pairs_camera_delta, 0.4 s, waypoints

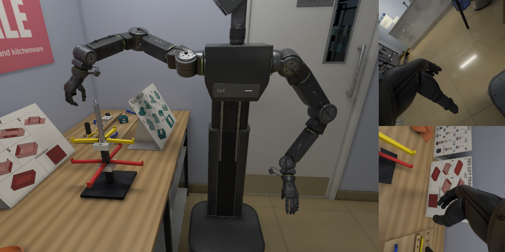R -479 -108 987, -1 70 72, -68 52 -51, 23, tips 13 21 104, 19 57 105, 5 57 106, -8 34 56, -18 33 50. L 469 385 1108, 2 92 39, 9 -39 91, 81, tips 13 10 103, 18 -89 104, 3 -90 105, -11 -90 102, -24 -88 86. Base. Camera 1386, -2 -92 -39

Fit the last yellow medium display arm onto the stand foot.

R: position x=-45 y=+25 z=+157 rotation rx=-4.9 ry=+21.3 rz=+11.2 thumb thumb_x=+0 thumb_y=+0 thumb_z=+0 index index_x=+0 index_y=-1 index_z=+0 ring ring_x=+0 ring_y=+0 ring_z=+0 little little_x=+0 little_y=+0 little_z=+0 | L: position x=+0 y=+0 z=+0 thumb thumb_x=+0 thumb_y=+0 thumb_z=+0 | base forward=+0 left=+0 turn_left=+0.0
